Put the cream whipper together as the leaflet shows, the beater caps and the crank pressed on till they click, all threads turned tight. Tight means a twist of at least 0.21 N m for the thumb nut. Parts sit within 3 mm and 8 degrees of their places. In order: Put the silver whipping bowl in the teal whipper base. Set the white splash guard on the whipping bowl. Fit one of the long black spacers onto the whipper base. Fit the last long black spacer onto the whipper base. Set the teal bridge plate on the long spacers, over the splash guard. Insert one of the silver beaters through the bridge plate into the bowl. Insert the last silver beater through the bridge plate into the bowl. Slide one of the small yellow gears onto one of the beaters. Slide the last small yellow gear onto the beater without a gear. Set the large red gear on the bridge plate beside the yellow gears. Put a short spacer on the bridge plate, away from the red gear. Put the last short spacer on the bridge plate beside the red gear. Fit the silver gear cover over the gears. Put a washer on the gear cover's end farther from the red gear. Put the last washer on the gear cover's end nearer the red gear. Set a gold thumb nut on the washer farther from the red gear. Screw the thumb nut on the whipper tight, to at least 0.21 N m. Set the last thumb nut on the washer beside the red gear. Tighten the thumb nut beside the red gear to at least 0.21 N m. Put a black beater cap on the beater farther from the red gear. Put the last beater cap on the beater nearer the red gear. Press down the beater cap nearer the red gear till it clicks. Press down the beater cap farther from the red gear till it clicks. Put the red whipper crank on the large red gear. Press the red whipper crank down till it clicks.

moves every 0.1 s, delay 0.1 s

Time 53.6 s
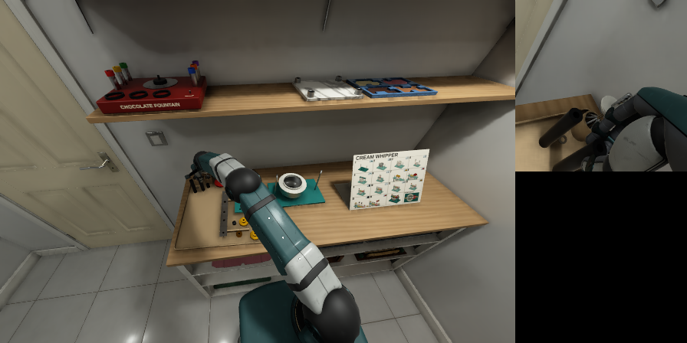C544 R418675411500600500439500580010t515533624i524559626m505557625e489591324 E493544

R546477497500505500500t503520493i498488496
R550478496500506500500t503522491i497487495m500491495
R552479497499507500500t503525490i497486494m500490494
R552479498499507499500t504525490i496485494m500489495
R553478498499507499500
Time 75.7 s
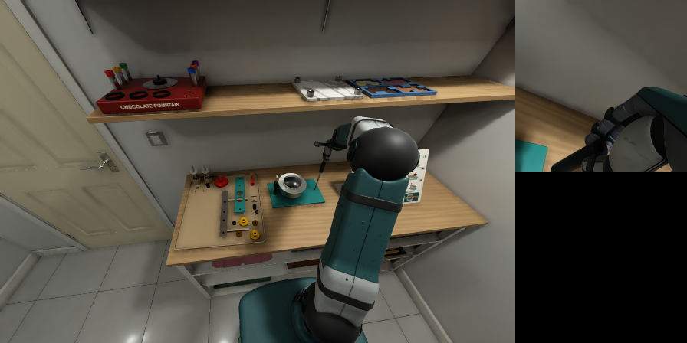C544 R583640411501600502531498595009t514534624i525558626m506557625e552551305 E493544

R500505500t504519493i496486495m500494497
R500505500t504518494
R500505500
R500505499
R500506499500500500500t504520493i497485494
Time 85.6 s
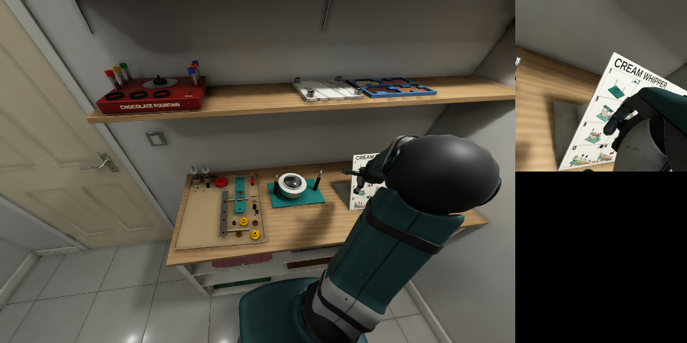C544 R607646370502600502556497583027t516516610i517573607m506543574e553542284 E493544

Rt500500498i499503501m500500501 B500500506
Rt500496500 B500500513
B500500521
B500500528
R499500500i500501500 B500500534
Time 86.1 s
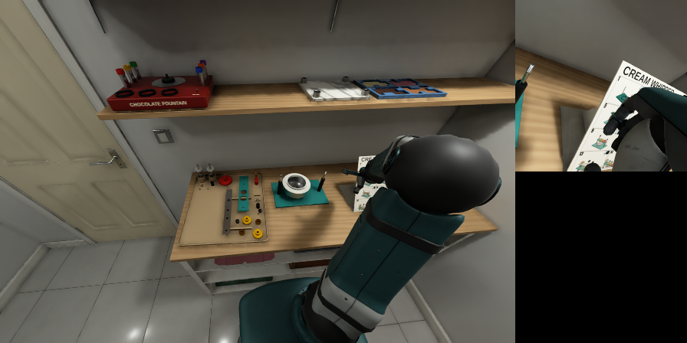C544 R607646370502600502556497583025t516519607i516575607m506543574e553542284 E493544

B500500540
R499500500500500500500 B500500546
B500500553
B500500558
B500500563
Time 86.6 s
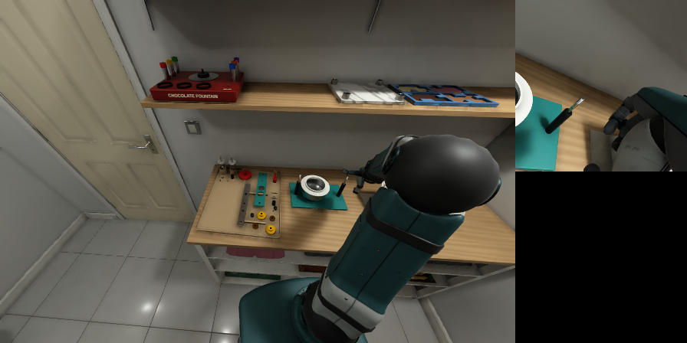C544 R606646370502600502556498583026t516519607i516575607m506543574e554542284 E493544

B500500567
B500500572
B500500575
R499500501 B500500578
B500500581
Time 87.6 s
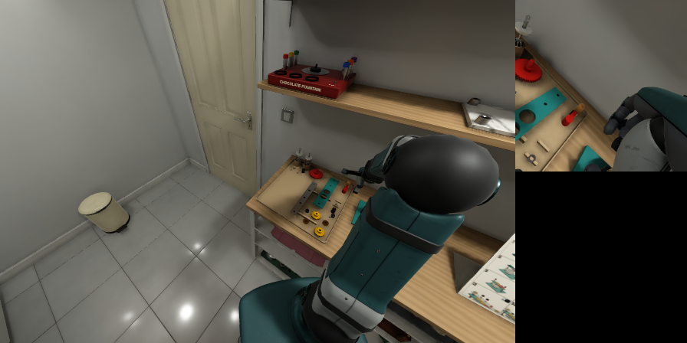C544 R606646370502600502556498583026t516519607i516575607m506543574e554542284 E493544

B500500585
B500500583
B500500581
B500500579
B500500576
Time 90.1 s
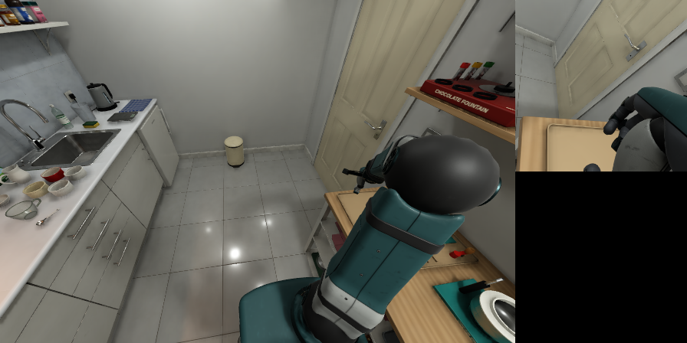C544 R607646370502600502556498583026t516519607i516575607m506543574e553542287 E493544

B444500500
B453500500
B465500500
B478500500
hold
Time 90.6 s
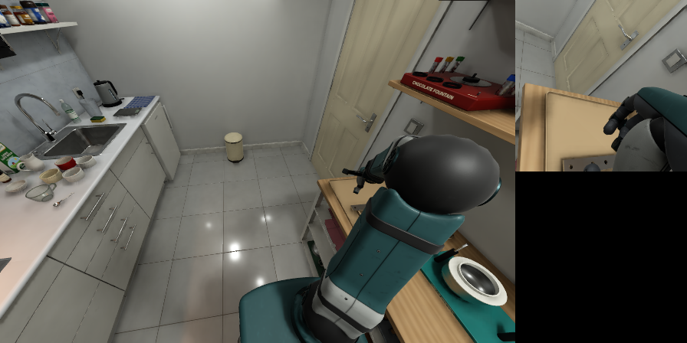C544 R607646370502600502556497583026t516519607i516575607m506543574e553542286 E493544

hold
hold
hold
hold
E496500
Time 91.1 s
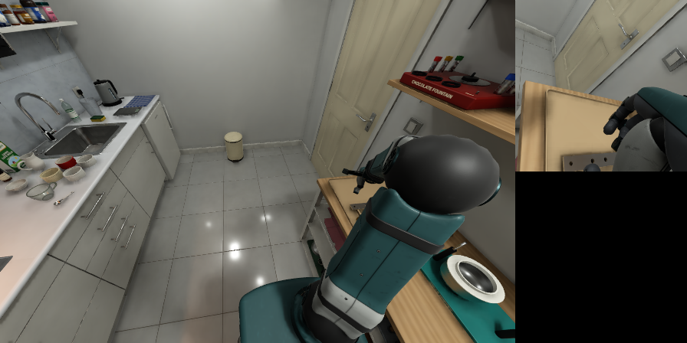C544 R607646370502600502556497583026t516519607i516575607m506543574e553542284 E493544

E480501
E451503
E417505
E386506
E365507
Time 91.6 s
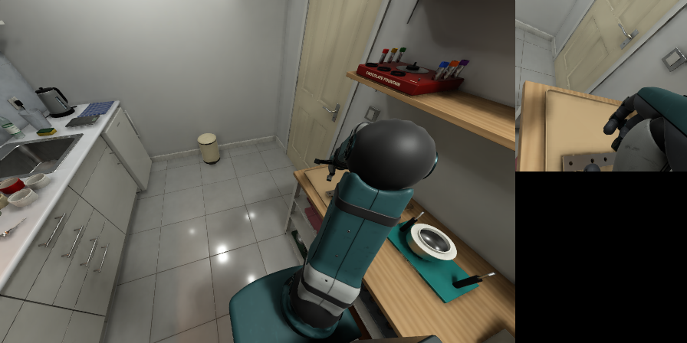C545 R572646391501600502536497593026t516519607i516575607m506543574e538541295 E480545

E356508
E361508
E378507
E407505
E442503
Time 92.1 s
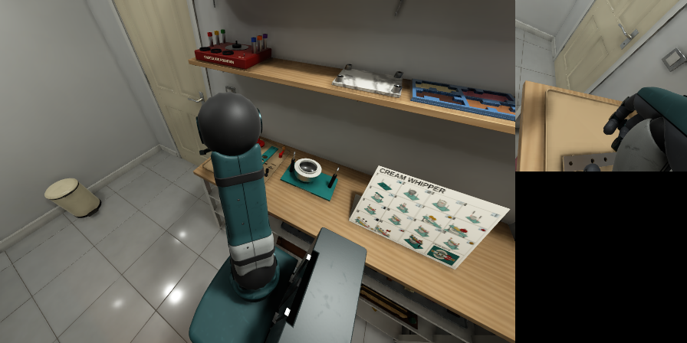C547 R445645399500600502466497594026t516519607i516575607m506543574e482541305 E439547

hold
hold
hold
hold
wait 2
R507507513499505501500
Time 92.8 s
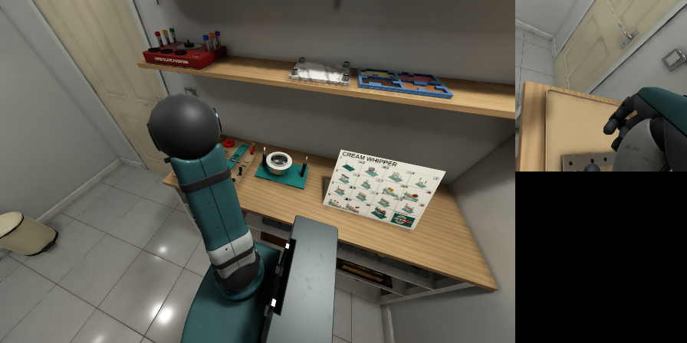C548 R420645389499600502452497588026t516519607i516575607m506543574e471540302 E430547

R515515526499510503500
R521521536499513504500
R525523540499514505500
R527523542499515505500
R527523543499515505500
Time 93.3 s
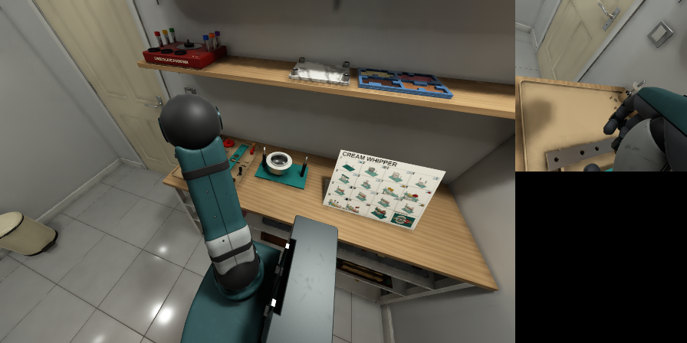C548 R427653403494600500468498595026t516519607i516575607m506543574e469545313 E430547

R527524543499514505500
R527524543500514505500
R527523543500514505500
R528523543500514505500
R528523543500513505500
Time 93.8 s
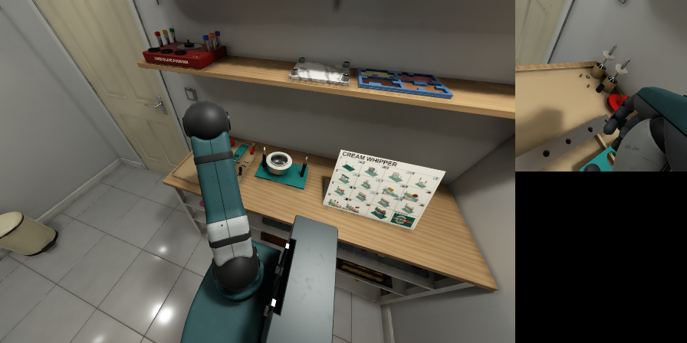C548 R440665425485599500494499600026t516519607i516575607m506543574e470557331 E430547

R527523543501513505500
R527523543501513506500
R528522542501512505500
R527522542501512505500
R526522540501511505500
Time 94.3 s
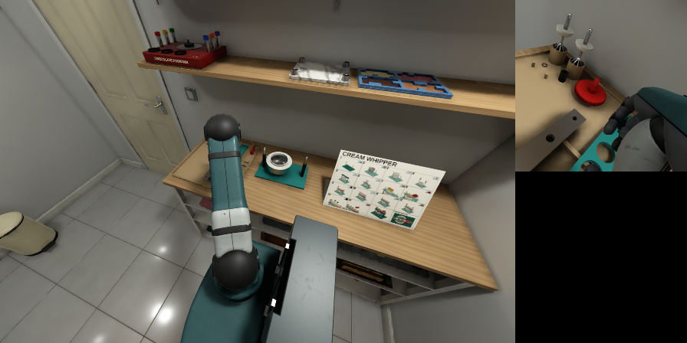C548 R453678448476597504518500598026t516519607i516575607m506544574e475574347 E430547

R524520537501510505500
R521517533501509504500
R518514527501507503500
R514511521501505502500
R509506512
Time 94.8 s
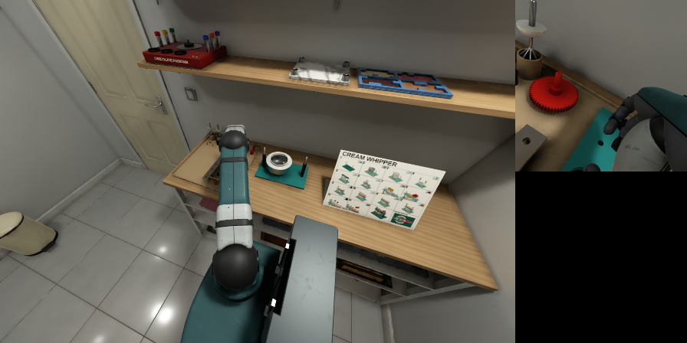C548 R464688466469595509534503594026t516519607i516575607m506543574e479594357 E430547

hold
hold
hold
hold
hold
R499509501500501501500
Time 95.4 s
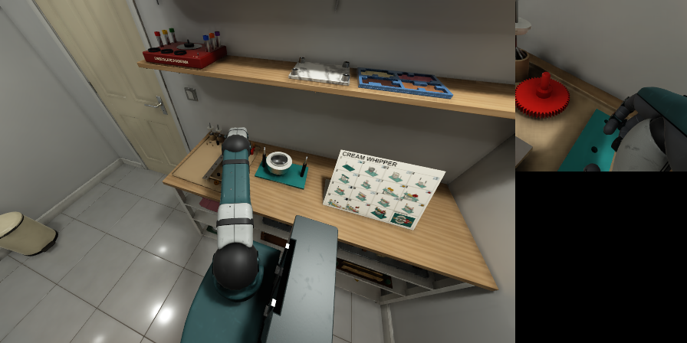C548 R466689469468594510536502593026t516519607i516575607m506543574e480598359 E430547

R499518501
R499520501500501501500
R500515500500501501500
R500508500
hold
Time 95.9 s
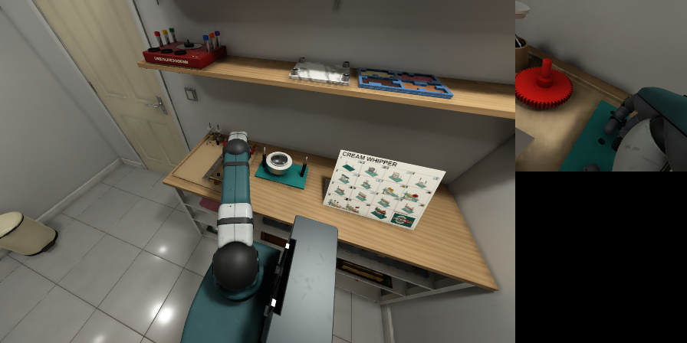C548 R466696470467594510538503593026t516519607i516575607m506543574e480603360 E430547

hold
R500500499
hold
R500500500
R500501500
R500503500
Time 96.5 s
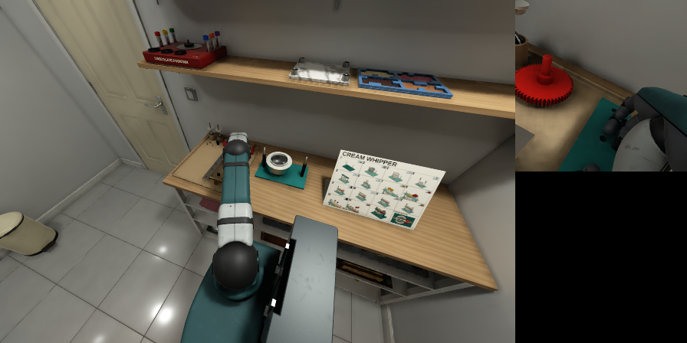C548 R466697470467594511538503593026t516519607i516575607m506543574e480604360 E430547

R500504500
R500505500
R500506500
R500500500
hold
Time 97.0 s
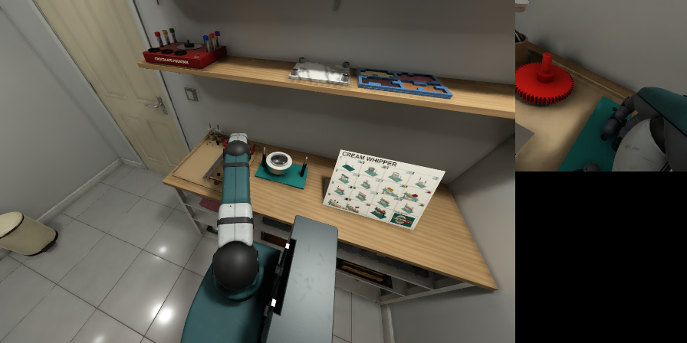C548 R466698470467594511538503593025t517519606i516575607m506543574e480605361 E430547

Rt499499500
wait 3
R500501500
R500502500
hold
hold
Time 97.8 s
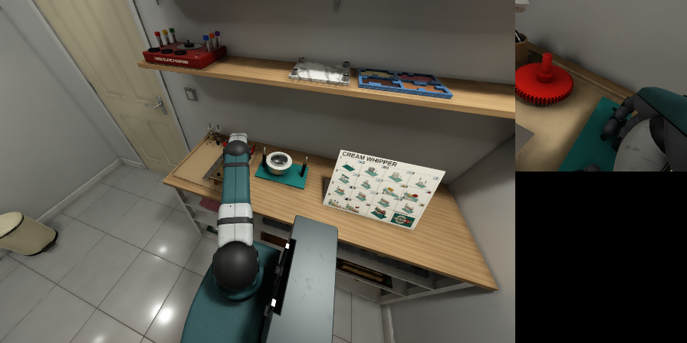C548 R466698470467594511538503593026t516518606i516575607m506543574e480605360 E430547

Rt501511500i501489500
Rt500504500i500496499m500500499
R500502500t500509498i501491497m500500497
Rt501514495i502488494
Rt501515495i502487494m500500497
Rt502513496i502490496m500500497
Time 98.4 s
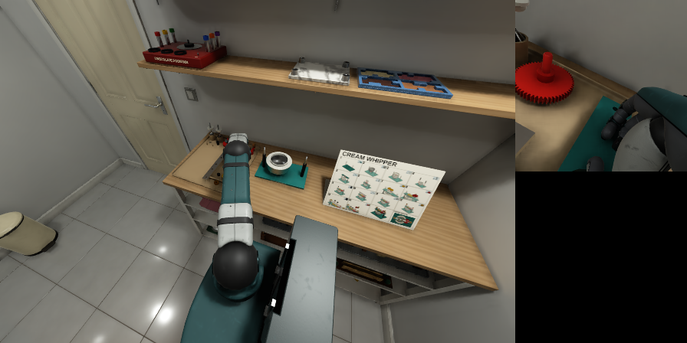C548 R466698470467594510538503593010t517529604i518564605m506544572e480605360 E430547

Rt501509498i501493499m500500497
Rt500491505i498508507m500500504
Ri498509505m500500502
Ri498509504m500500502
Rm500500502
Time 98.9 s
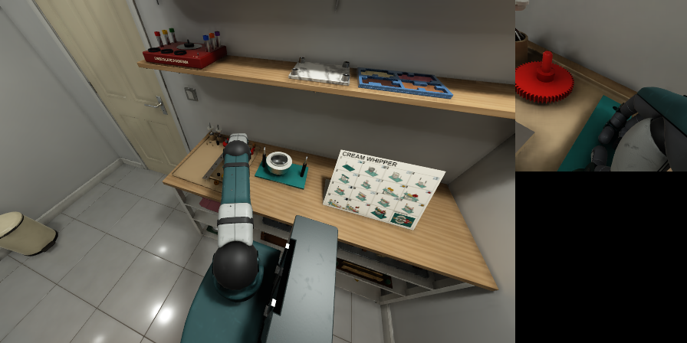C548 R466699470467594511538503593003t518534605i518561606m507543572e480605360 E430547

Rt499497501
Ri500500501
Rt499497501
hold
Rt499498502
Rt499498502
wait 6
Rt497485501i498511500
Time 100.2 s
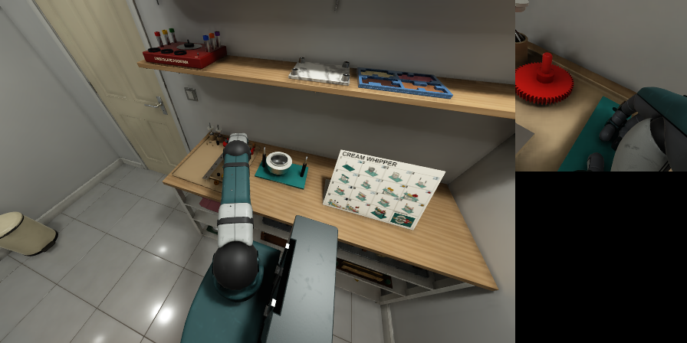C548 R466698470467594511538503593009t517530606i518564608m507543574e480605360 E430547

Rt497486500
Rt498484500i499509499
Rt499489500
hold
Rt501501499
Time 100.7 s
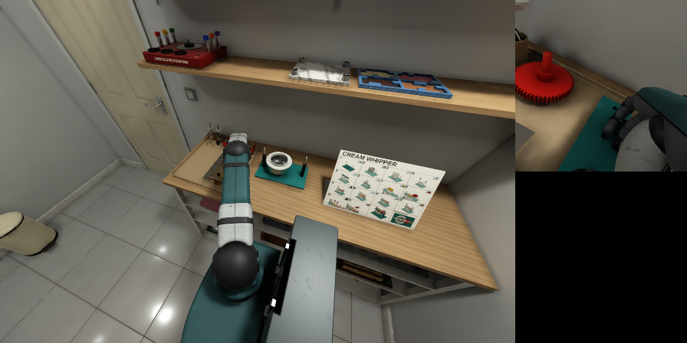C548 R466699470467594510538503593032t515513608i516575607m507543574e480605360 E430547

Rt501505499
Rt501506499
hold
R500494500
R501485500
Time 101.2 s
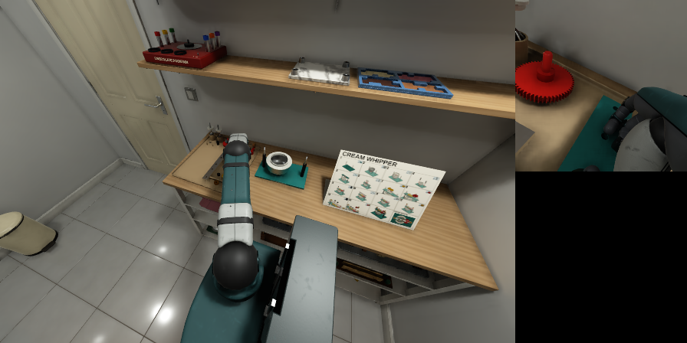C548 R466698470467594511538503593027t516518607i516575607m507543574e480605360 E430547

R501479499
R501478498
R501484498500499499500
hold
hold
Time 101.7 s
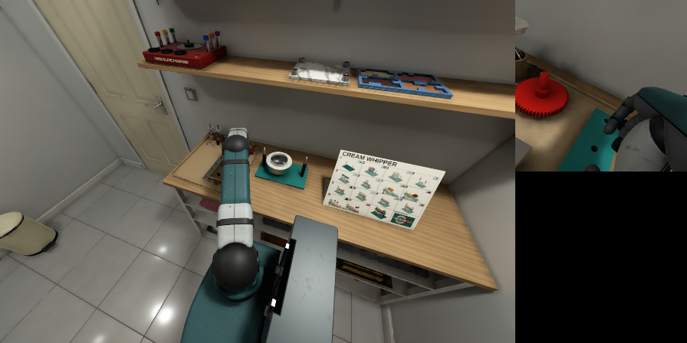C548 R467689469468594511537502593026t516518607i516575607m507543574e480598359 E430547

R500500500
hold
R499505500
R498515501500501501500
R498519501
R499517501500501501500
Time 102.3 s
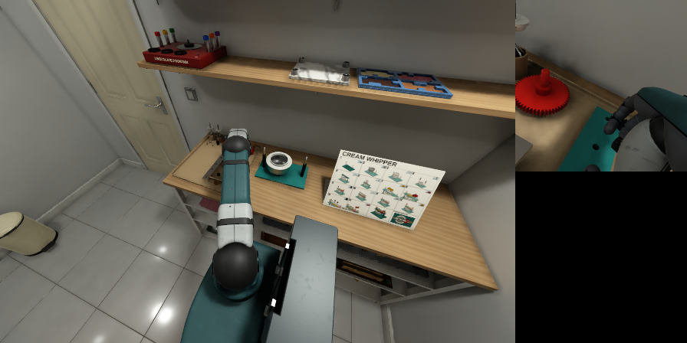C548 R466692469467594511537502593026t516518607i516575607m507543574e480600359 E430547

R500511500
hold
R500501500
hold
hold
R500500500
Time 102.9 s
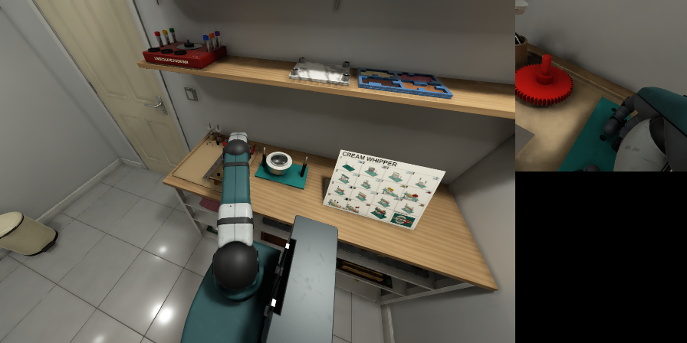C548 R466697470467594511538503592026t516518607i516575607m507543574e480604360 E430547

R500502500
R500504500
R500504500
R500504500
R500505500
hold
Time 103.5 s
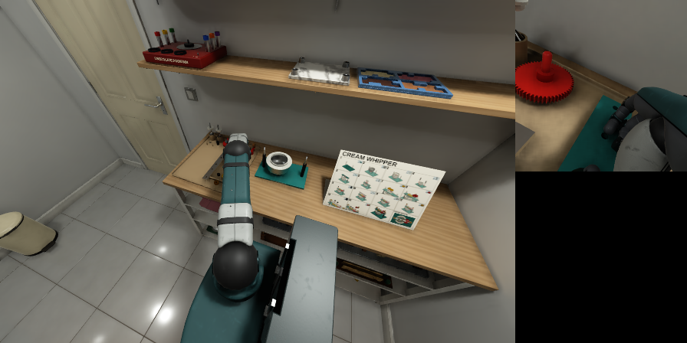C548 R466699470467594511538503592026t516518607i516575607m507543574e480605360 E430547

R500504499i500500501
Rt501502499
Rt500502499
R500500500500500500500
Ri499500502
hold
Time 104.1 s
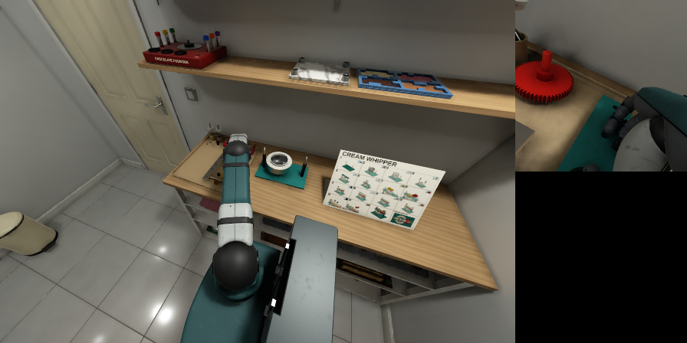C548 R466699470467594512538502592026t517518606i517575607m507543574e480605360 E430547

hold
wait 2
R499503500499500500500i500501500
R499504499
hold
hold
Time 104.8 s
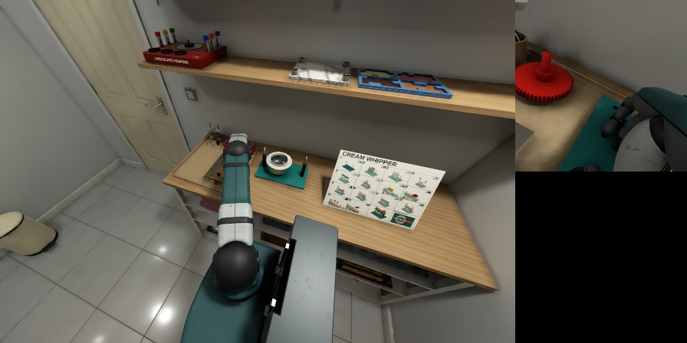C548 R466699470467594512538502592025t517519606i516575607m507543574e480605360 E430547

Rt499499500i500495500
Rt499502500i500497500
Rt500509499i501492498m500500498
Rt501515496i502488495m500500497
Rt501517495i502487494m500500497
Rt502517495i503485494m500500497
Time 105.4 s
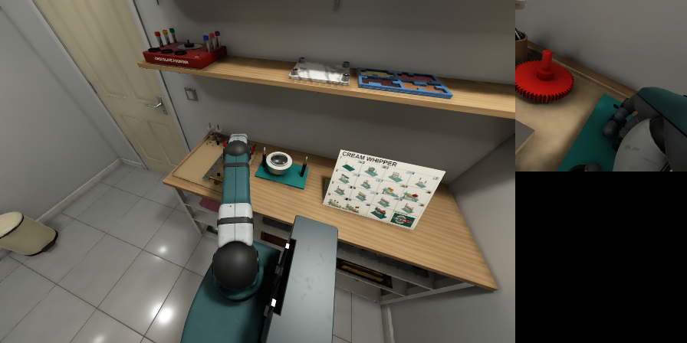C548 R466699470467594511538502592022t516520606i517571607m507543572e480605361 E430547

Rt502518495m500500497
R500502501m500500497
Rt501516495i502486495m500500497
Rt500515495i501487495m500500497
Ri501486495m500500497
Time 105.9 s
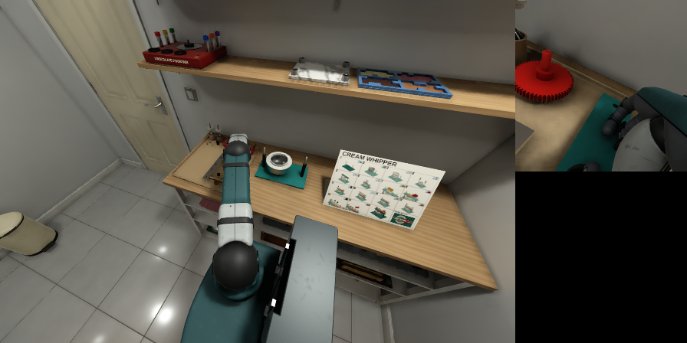C548 R466699470467594511538503592022t517521607i518571607m507543567e480605361 E430547

Rt501518494i502485494m500500497
hold
Rm500501498
R500501500
R500499500
R500496500
R500493500t501516494i502486494m500501499
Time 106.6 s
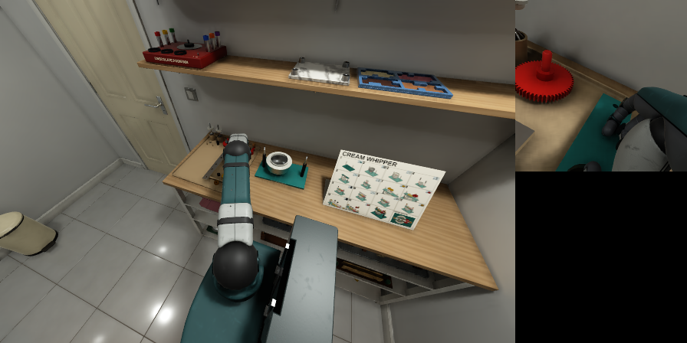C548 R466699470467594511538503592022t517521607i517571607m507544563e480605360 E430547

R500490500t500513495i501488495
R500490500t501515495i501487495
R499490500t501516494i502485494
R499490498t502517493i503485493
R498487487t502519492i503483493
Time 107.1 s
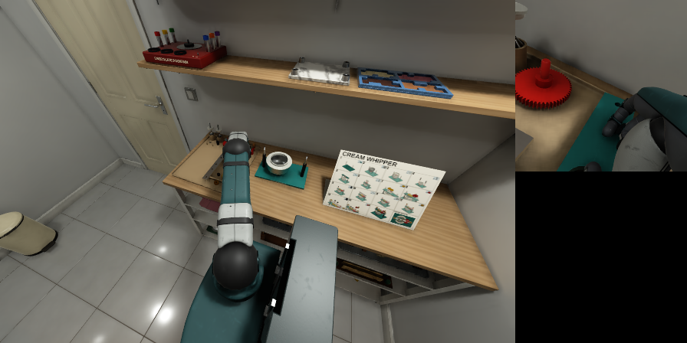C548 R466695470467594511538502592022t516521608i517571607m507545562e480602359 E430547

R496483474
R494479464500499500500
R493478459499498500500
R493477456499498500500
R492477455499498500500
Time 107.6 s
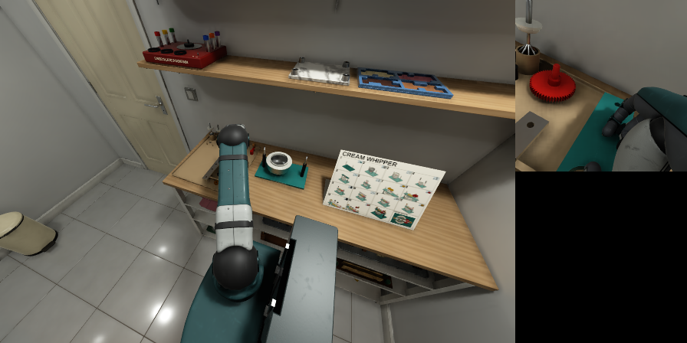C548 R464687456467594511537502593022t516521608i517571607m507545562e479583353 E430547

R492478457499498500500
R492479459
R493481463499498500500
R493483467
R494486473499499500500
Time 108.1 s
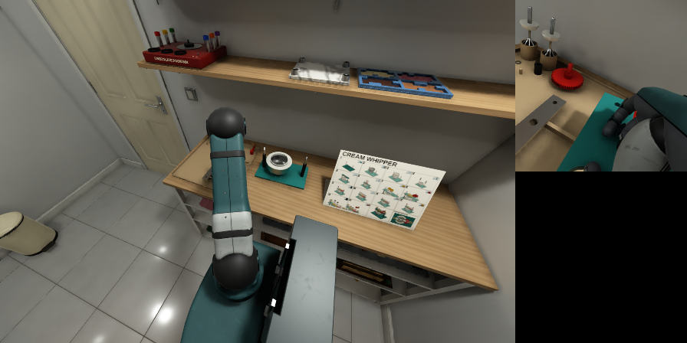C548 R461675434466594511534502594022t516521608i517571607m507545562e478563339 E430547

R495489478499499500500
R496493487
hold
hold
R499500501499500500500
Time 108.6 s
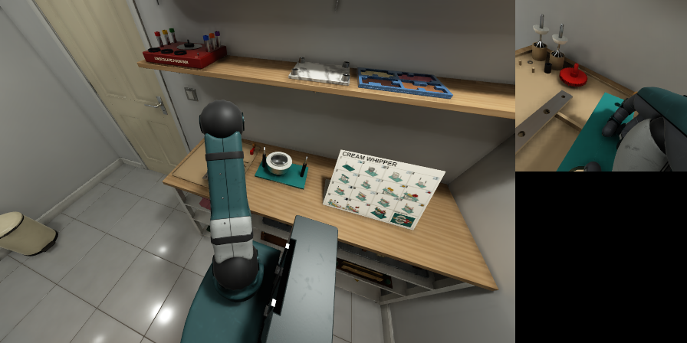C548 R459671424466593510533502595022t516521608i517571607m507545562e478556332 E430547

R500499500
hold
hold
B504500500
B510500500
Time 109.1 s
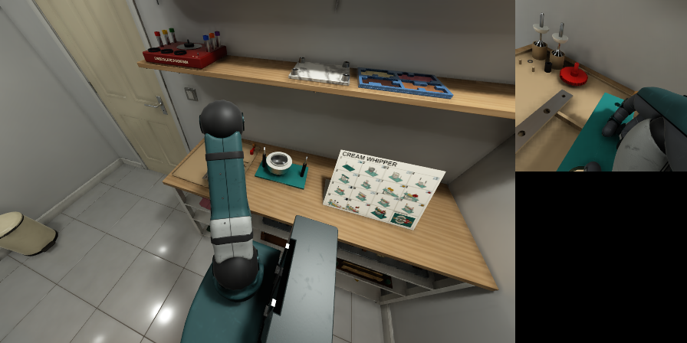C548 R459671424466594509533503595022t516521608i517571607m507545562e478557332 E430547

B518500500
B525500500
B533500500
B539500500
B546500499
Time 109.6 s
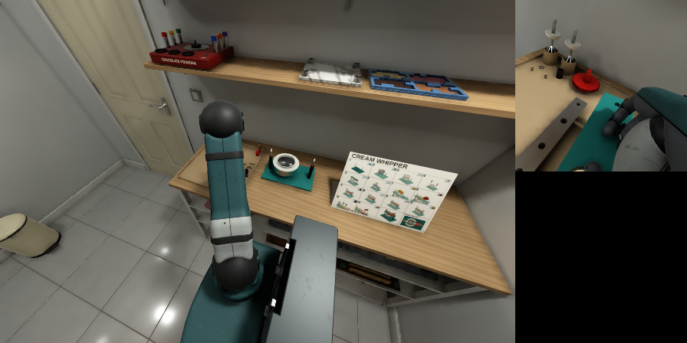C548 R459671424466594509533503595022t516521608i517571607m507545562e479557332 E430547

B551500499
B557500500
B561500500
B565500499
B568500499
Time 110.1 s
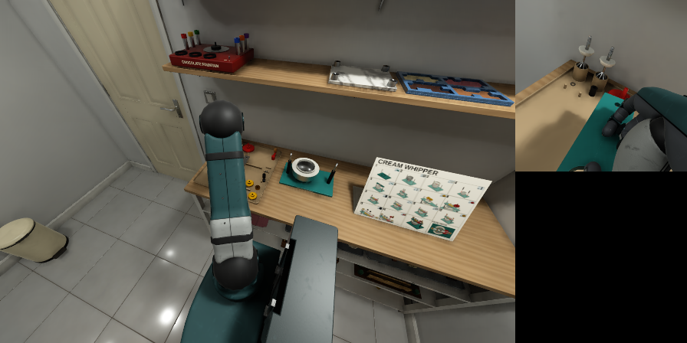C548 R459671424466594509533503595022t516521608i517571607m507545562e481557331 E430547

B571500500
B572500500
B572500499
B572500499
B572500499
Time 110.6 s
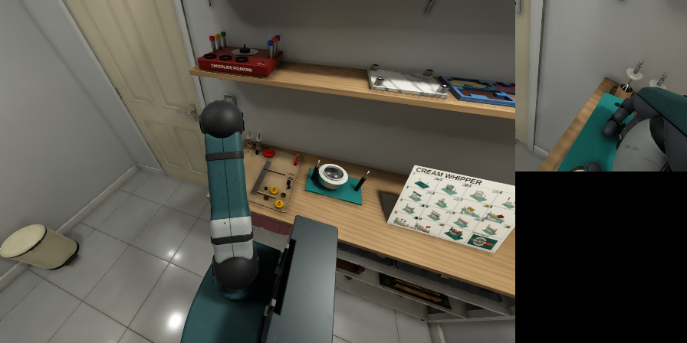C548 R459671424466594509533503595022t516521608i517571607m507545562e482557331 E430547

B571500500
B568500500
B565500500
B561500499
B557500499
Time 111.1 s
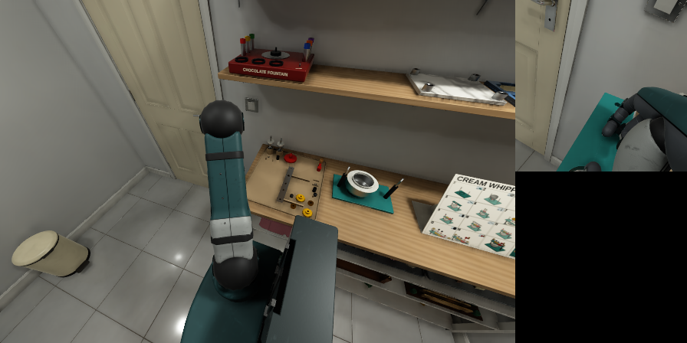C548 R459671424466594509533503595022t516521608i517571607m507545562e481557331 E430547

B551500499
B546500500
B539500500
B533500500
B526500500
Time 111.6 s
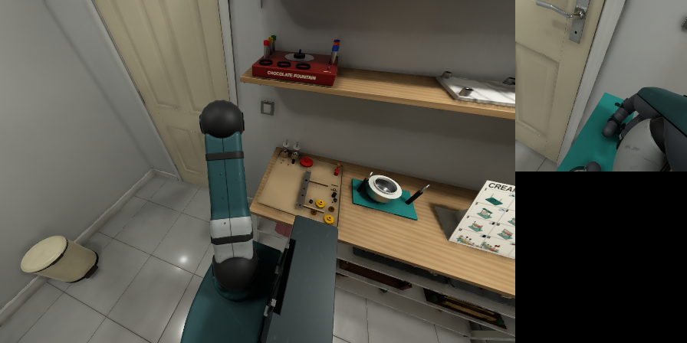C548 R459671424466594509533503595022t516521608i517571607m507545562e480557332 E430547

B518500500
B510500500
B504500499
B501500494
B500500485
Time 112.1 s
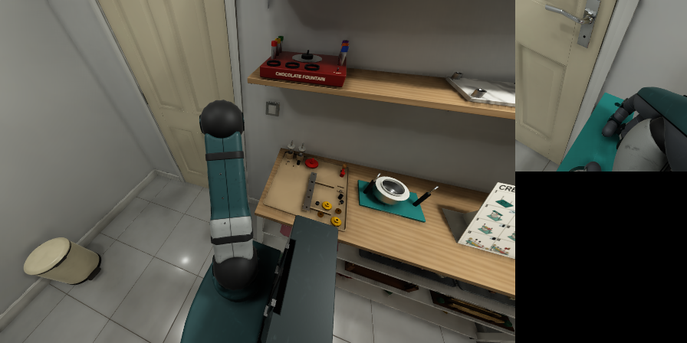C548 R459671424466594509533503595022t516521608i517571607m507545562e478557332 E430547

B500500475
R500499500 B499500466
B499500457
R501499500 B500500448
B500500441
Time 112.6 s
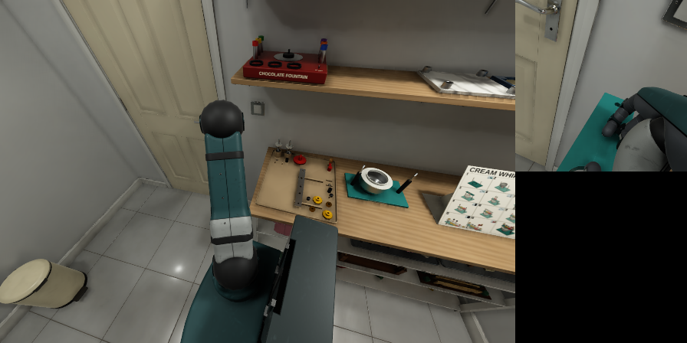C548 R459671424466594509533502595022t516521608i517571607m507545562e477557332 E430547

B500500435
B500500430
B500500425
R500499500 B500500421
B500500419
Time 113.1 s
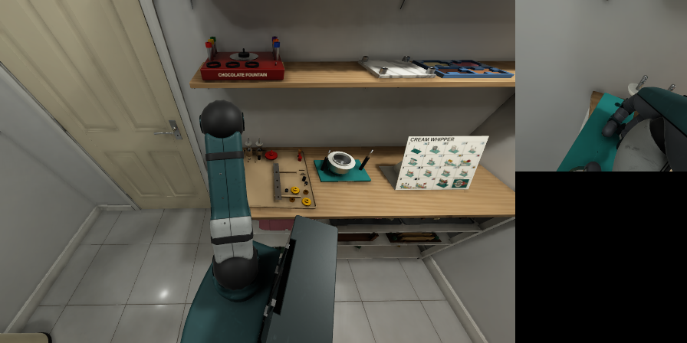C548 R460671424466594509533503594022t516521608i517571607m507545562e476557332 E430547

B500500418
R501499499 B500500418
B500500419
B500500421
B500500424
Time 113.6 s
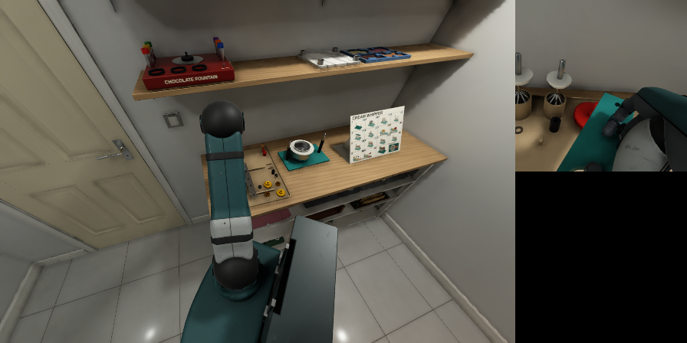C548 R460671424466594509533502594022t516521608i517571607m507545562e476557332 E430547

B500500429
B500500435
R499499500 B500500440
B500500448
B500500456
